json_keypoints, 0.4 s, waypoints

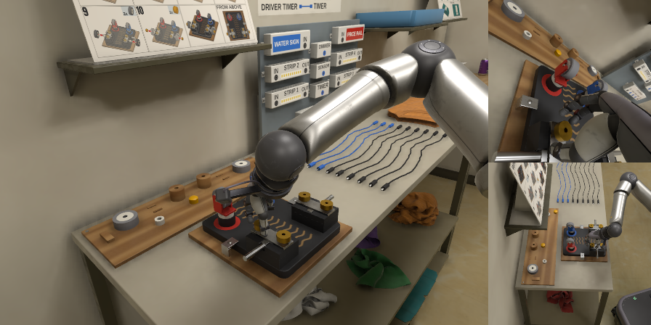R 450 -220 76, 1 -1 -100, 57 -82 1, 35, tips 10 15 104, 26 61 105, 4 65 105, -8 35 50. Base. Camera 247 249 426, 40 -82 -40, -91 -42 -5
{"arm": {"points": [449.1, -219.2, 196.2, 434.1, -198.0, 75.9, 465.5, -242.8, 76.5], "thumb": [9.5, 15.5, 103.9], "index": [25.7, 60.9, 104.9], "middle": [3.5, 64.8, 104.9], "ring": [-8.2, 35.3, 50.5]}, "base": [0.0, 0.0, 0.000]}

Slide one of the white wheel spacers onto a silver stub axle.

{"arm": {"points": [448.6, -219.5, 213.4, 433.3, -198.0, 93.2, 465.0, -243.1, 93.7], "thumb": [12.1, 15.4, 104.1], "index": [20.4, 62.9, 104.9], "middle": [5.2, 63.0, 104.9], "ring": [-8.2, 34.3, 54.4]}, "base": [-0.1, -0.1, 0.000]}
